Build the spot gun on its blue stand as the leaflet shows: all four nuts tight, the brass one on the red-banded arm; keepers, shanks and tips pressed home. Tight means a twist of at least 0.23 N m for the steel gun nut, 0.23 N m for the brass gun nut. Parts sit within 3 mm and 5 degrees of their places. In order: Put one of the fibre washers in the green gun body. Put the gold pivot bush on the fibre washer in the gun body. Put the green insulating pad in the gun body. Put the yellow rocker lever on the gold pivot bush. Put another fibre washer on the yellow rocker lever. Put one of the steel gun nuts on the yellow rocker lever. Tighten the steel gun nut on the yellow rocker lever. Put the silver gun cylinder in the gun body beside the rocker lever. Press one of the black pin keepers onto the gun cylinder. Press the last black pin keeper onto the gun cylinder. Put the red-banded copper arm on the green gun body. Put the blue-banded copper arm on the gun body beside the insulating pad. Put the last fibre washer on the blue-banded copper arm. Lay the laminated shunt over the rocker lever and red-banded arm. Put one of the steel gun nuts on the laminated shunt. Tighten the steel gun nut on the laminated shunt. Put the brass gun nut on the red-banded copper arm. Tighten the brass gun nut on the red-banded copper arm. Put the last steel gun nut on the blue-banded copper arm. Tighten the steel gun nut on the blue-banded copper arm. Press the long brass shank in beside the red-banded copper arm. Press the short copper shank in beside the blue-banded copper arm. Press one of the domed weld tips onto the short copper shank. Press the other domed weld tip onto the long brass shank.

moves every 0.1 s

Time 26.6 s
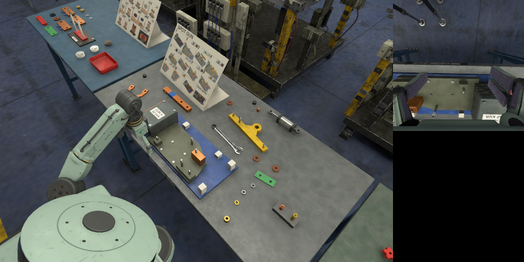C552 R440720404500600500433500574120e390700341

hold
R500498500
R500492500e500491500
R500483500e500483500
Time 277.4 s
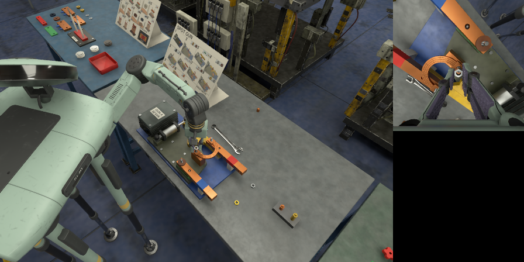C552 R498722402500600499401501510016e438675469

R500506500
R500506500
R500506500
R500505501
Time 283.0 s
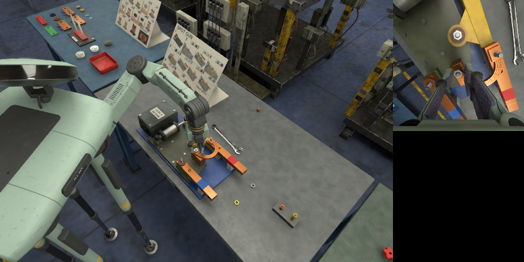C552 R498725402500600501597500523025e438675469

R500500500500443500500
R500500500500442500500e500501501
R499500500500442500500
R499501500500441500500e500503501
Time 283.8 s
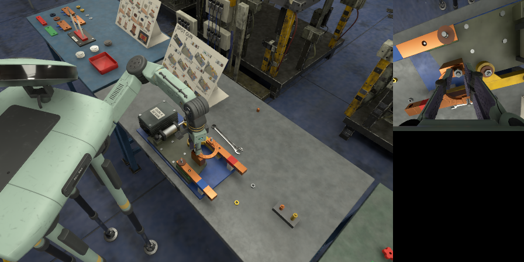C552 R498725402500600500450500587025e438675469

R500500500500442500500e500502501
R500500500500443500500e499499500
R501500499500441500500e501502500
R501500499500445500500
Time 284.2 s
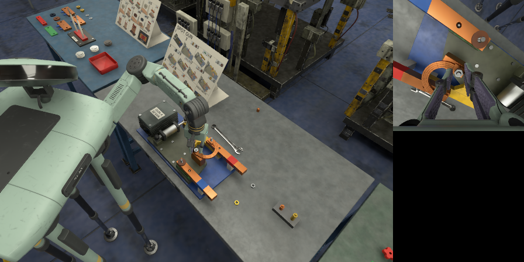C552 R498725402500600500404500529025e438676469

R501500500500466500500
hold
hold
hold
R499500500500500500482
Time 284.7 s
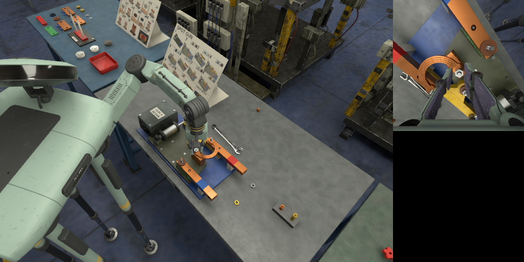C552 R498725402500600500400500499025e438674469

hold
R500500500500501500500
R501500500500505500500
R501500500500523500500
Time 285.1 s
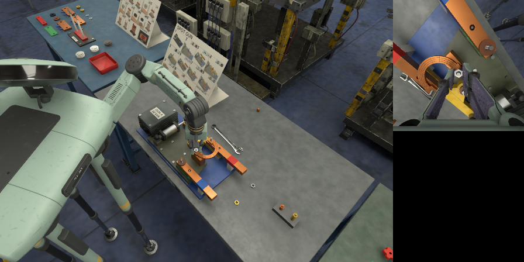C552 R498725402500600500400500501017e438674469

R500500500500542500500
R500500500499552500500
R500500500499553500500e509522503
R500500500500553500500e506513501
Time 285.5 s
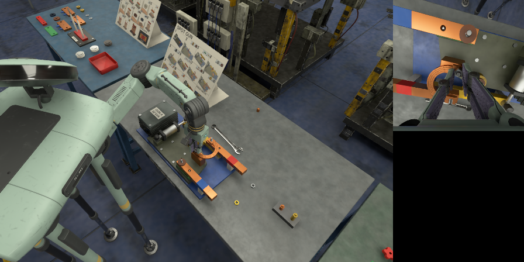C552 R498725402500600499425500566016e441683470

R500500501500554500500e501502500
R499500501500553500500e500500500
R499500501500553500500e498496500
R499500501500553500500e501502500
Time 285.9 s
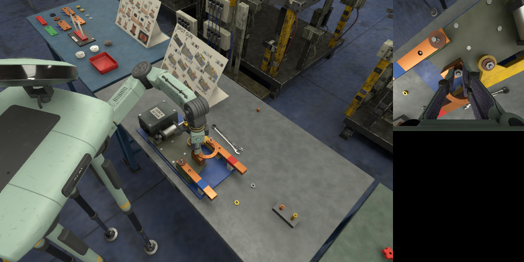C552 R498725402499600499485500599016e442683470

R500500502500554500500e499499500
R500500502500554500500e500501500
R500500502500553500500e499498500
R500500502501554500500e500499500
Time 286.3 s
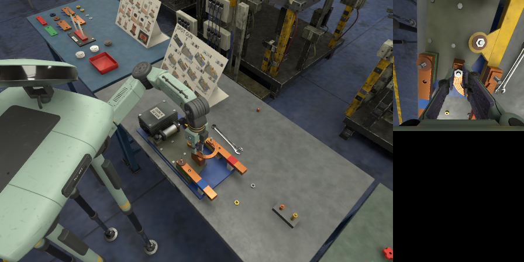C552 R498725402499600500569501572016e442684470

R500500502501553499500e499497500
R501500503500553500500e499498500
R501500503500554500500e500501500
R501500503501552499500e499499500
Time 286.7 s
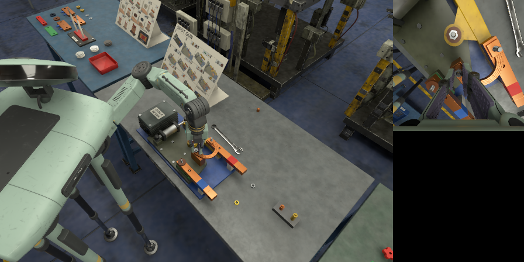C552 R498725402499600500600501501016e442684470

R501500503501554499500e501502500
R502500502501553499500e499498500
R502500502500554499500e499499500
R502500502500553499500e498499501
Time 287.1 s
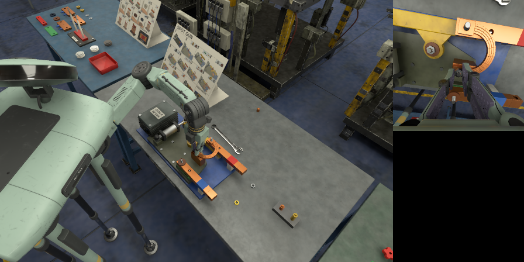C552 R498726402499600500570501429016e442684470

R502500502500553499500e499500501
R502500502500552499500e500502501
R502500501500553499500e499499500
R502500501500553499500e501503500
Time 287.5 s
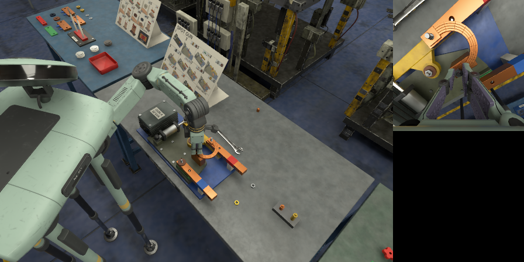C552 R498726402500600500499500400016e442684470

R502500501500551499500
R502500501500531499500
R502500501500511499500
hold
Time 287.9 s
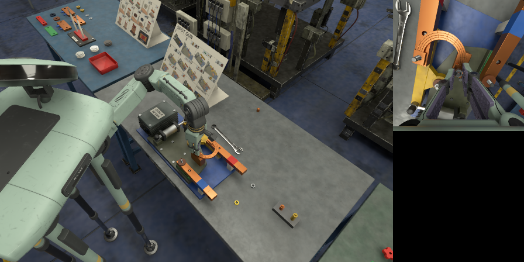C552 R498726402500600500451500413016e444688470

hold
R500500500500500500500
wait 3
R501500500500499500514
R502500501500499499509
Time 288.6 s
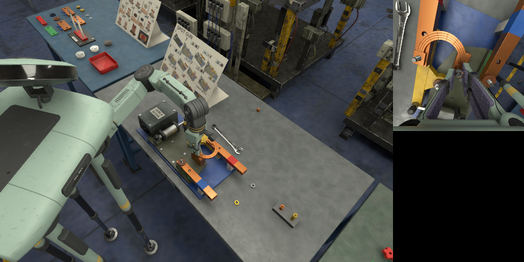C552 R498726402500600500451500413017e444688470

R502500501500499499500
R501500500500495500500
R500500500500475500500
R500500500500454500500e493484500
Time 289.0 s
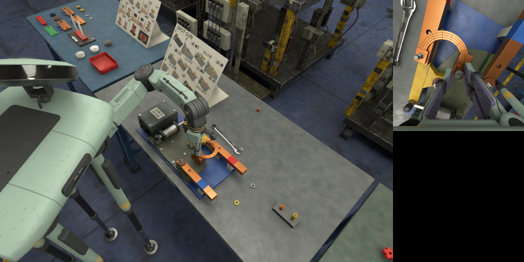C552 R499726402501600500459501409025e443687470

R500500501500445500500e490477499
R500500501500443500500
R500500501500442500500e490479498
R500500501500441500500
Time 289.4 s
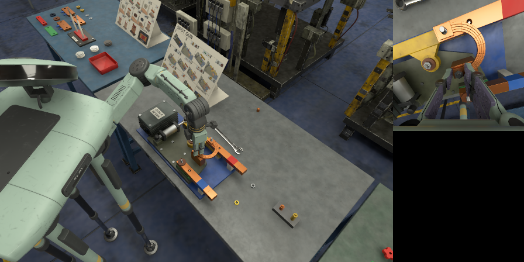C552 R499726403500600501549501413025e440677469

R499499500500442500500e496492499
R499499500500441499500e498499501
R499500500500442500500e500502501
R499500500500442500500e501503501
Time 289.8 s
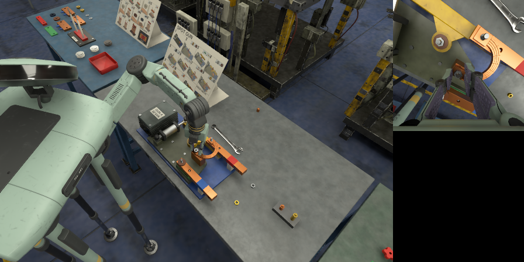C552 R498725403500600501598500482025e438675469

R499500500500443500500e499500501
R499500500500442500500e500500500
R500500499500440500500e499498500
R500500499500441500500e501503501
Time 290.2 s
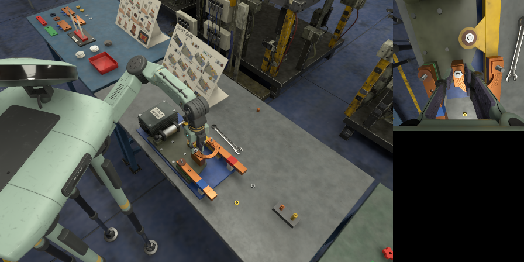C552 R498726402499600500577500564025e438675469

R500500500500443500500
R500501500500442500500e499501501
R500500499500442500500e499499500
R500500499500443500500e501503501
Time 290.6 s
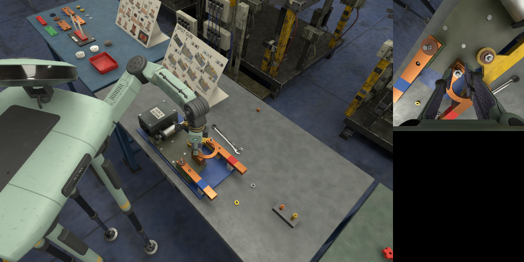C552 R498726402499600500512500599025e438675469

R500500500500443500500
R500500499500442500500e499500501
R500500499500442500500e501503501
R501500499500442500500e501503501
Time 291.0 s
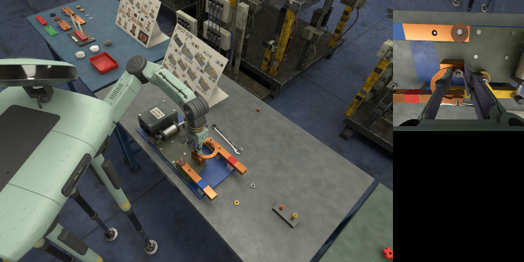C552 R498726402500600499425500567025e438675469

R501500500500441500500e501503501
R501500500500446500500e499499500
R500500500500466500500
R500500500500487500500
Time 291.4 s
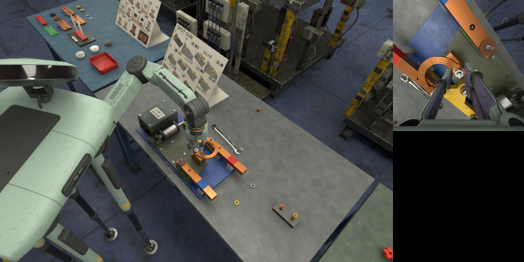C552 R498726402500600500400500500025e438675469

R500500500
hold
R500500500500501500482
hold
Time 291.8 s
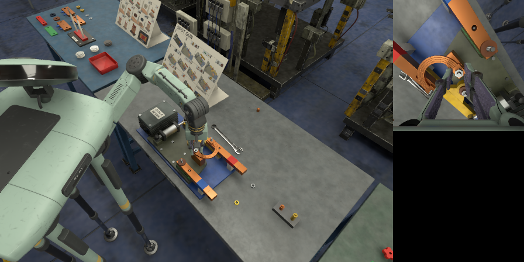C552 R498726402500600499400500498024e438675469

hold
hold
R501500500500504500500
R501500500500523500500
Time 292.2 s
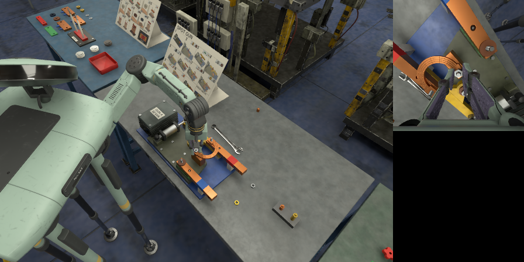C552 R498726402500600500400500501017e438675469

R501500500500543499500
R500500501500552499500
R500500501500554500500e508521503
R500500501500553500500e503508501
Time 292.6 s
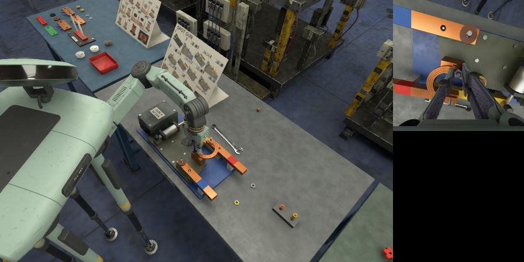C552 R498726402500600500425500566016e442684470

R500500501500553500500e500500500
R500500501500553500500e501502500
R500500501500553500500e500500500
R500500502500554500500e500500500
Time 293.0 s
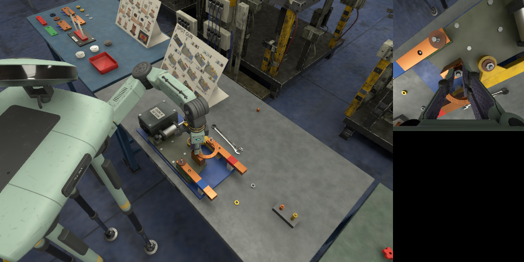C552 R498726402500600500484500599016e442684470

R500500502500555500500e498496500
R500500502500553500500e501502500
R500500502500552500500e499498500
R501500502500553500500e500500500
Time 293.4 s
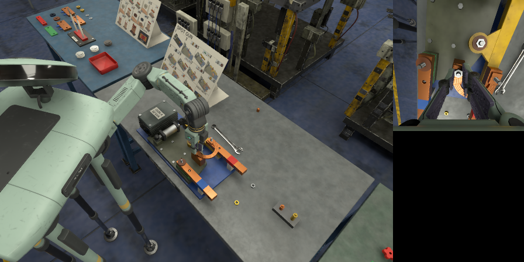C552 R498726402499600500568501573016e442684470

R501500502500554500500e500500500
R501500502500554500500e500500500
R501500502501553500500e500502501
R501500502501554499500e499498500
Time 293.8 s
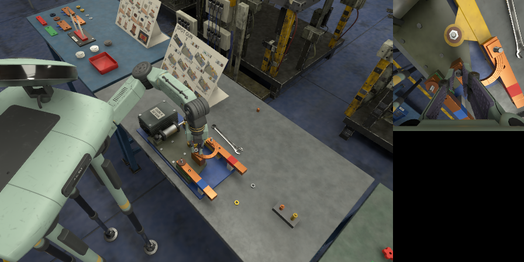C552 R498726402499600500599501512016e442685470

R501500502500554499500e500501500
R502500502500554499500e498497500
R502500502500554499500e500501500
R502500502501553499500e500500500
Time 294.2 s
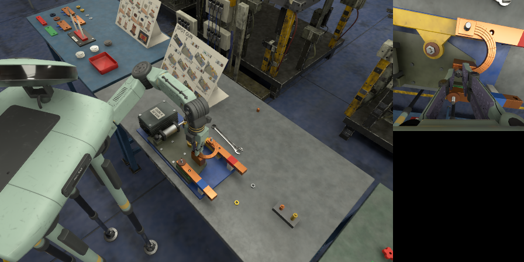C552 R498726402500600500577500436016e442684470

R502500502500553499500e499499500
R502500501500553499500e500501500
R502500501500554499500e499498500
R502500501500553499500e501502500
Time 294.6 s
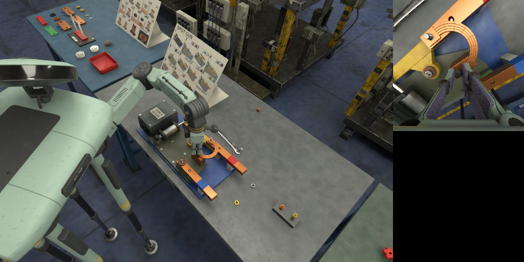C552 R498726402500600500498500400016e442684470

R502500501500550499500
R502500501500531499500
hold
hold
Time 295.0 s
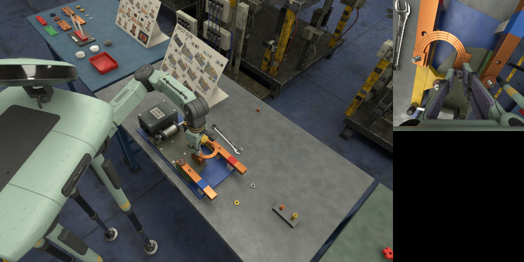C552 R498726402500600500452500413016e444688470

hold
R500500500500500500500
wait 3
R501500501500499500514
R502500501500499499509
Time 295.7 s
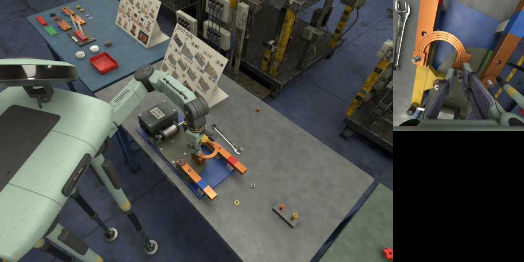C552 R498726402500600500452500412018e444688470

hold
R500500500500495500500
R500500500500475500500
R500500500500454500500e493482499
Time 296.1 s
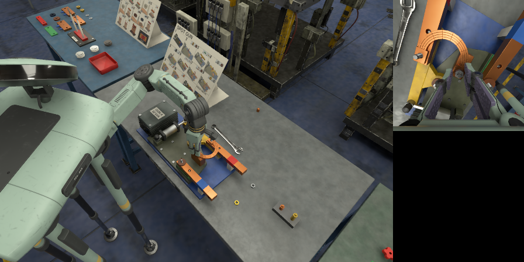C552 R498726402501600500459500409025e443687471

R500500501500445500500
R500499501500442500500e491478498
R500500501500441500500
R500500501500442500500
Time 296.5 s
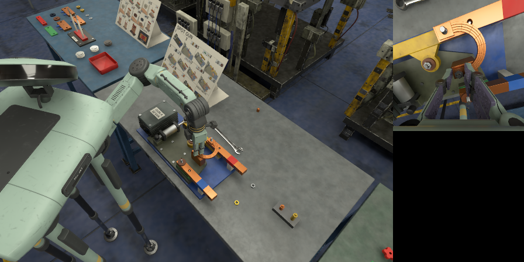C552 R498726403500600501549501413025e440678470

R499500500500442500500e496492499
R499499500500443500500e497496500
R499500500500442500500e499499500
R500500500500442500500e499498500
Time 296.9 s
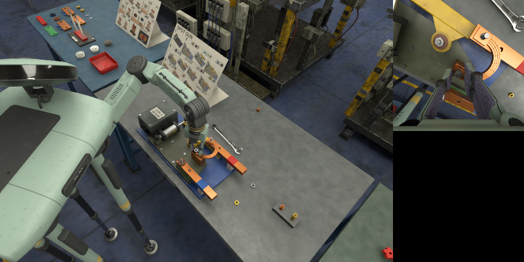C552 R498726403500600501595500470025e438675469

R499500500500441500500e500500500
R499500500500442500500e500502501
R499500500500441500500e500502501
R500500500500442500500e500500500
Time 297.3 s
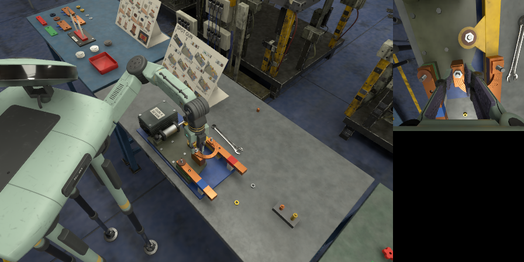C552 R498726403499600500578500563025e438676469

R500500499500442500500e499498500
R500500499500442500500e501503501
R500500499500441500500e500501501
R500500499500442500500e500502501
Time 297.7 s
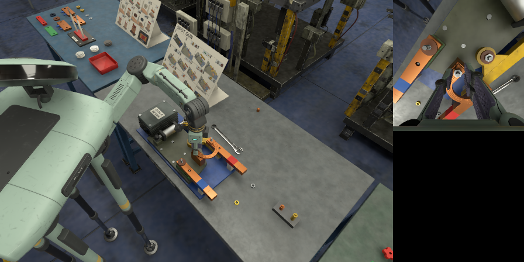C552 R498726402499600500513500599025e438676469

R500500499500442500500
R500500499500442500500e499499500
R500500500500443500500e501504501
R501501500500443500500e501504501
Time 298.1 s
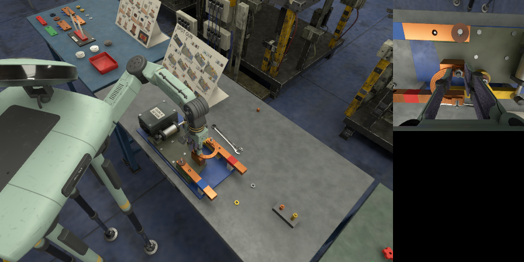C552 R498726402500600499425500566025e438676469

R501500500500442500500e500499500
R501499500500446500500e500499500
R500500500500466500500
hold
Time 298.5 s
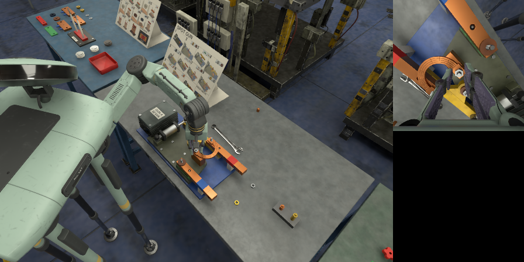C552 R498726402500600500400500499025e438675469

hold
hold
R500500500500500500482
hold
R500500500500501500500
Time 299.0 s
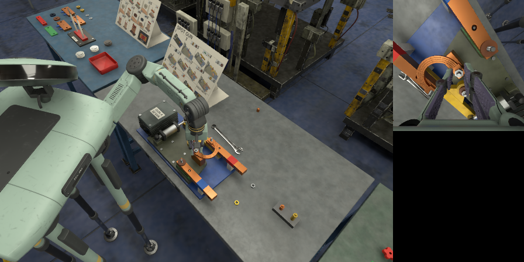C552 R498726402500600500400500498024e438675469

R500500500500505500500
R501500500500522500500
R501500500500541500500
R500500500499550500500
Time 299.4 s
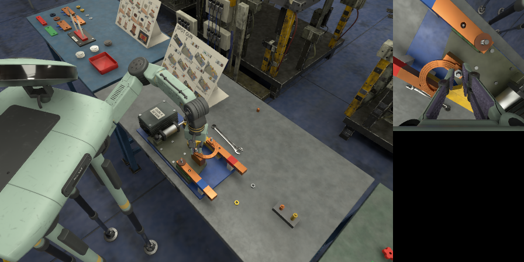C552 R498726402500600500404500529016e440679470

R500500500499553500500e507520503
R500500501500552500500e505512501
R500500501500552499500e500502501
R500500501500551499500e498499501
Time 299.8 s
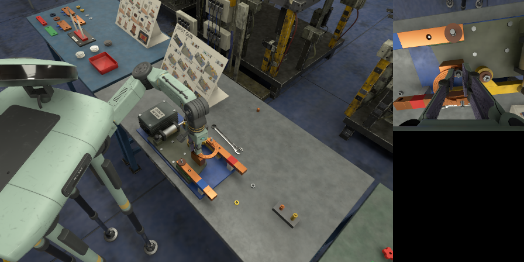C552 R498726402499600499453500588016e442684471

R500500501500551500500e498496500
R500500502500553500500e501502500
R500500502500551500500e499498500
R500500502500552500500e500500500
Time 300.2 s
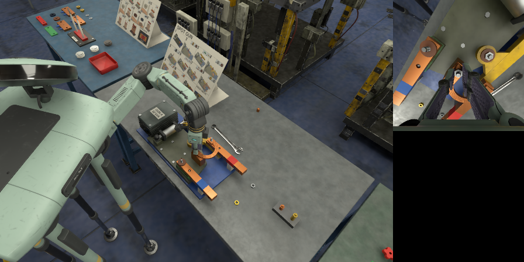C552 R498726402499600500527501596016e442684471

R500500502500552500500e499498500
R500500502500552500500e499498500
R501500502500551500500e500503501
R501500503500552500500e499498500
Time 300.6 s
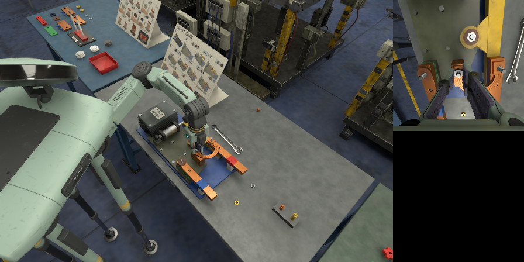C552 R498726402499600500587501549016e442684470

R501500503500549500500
R501500503501540499500e502505500
R501500503501528499500e498497500
R501500503501519499500e495489499
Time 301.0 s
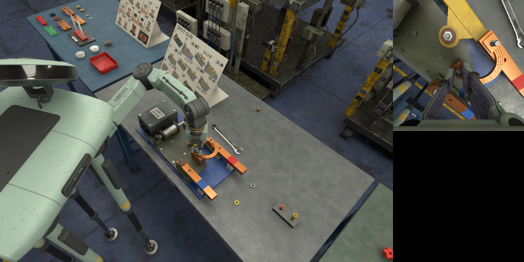C552 R498726402499600500600501492016e442685470

R501500503501515500500
R501500503501512500500
R502500503501509499500e500500500
R502500503501506499500
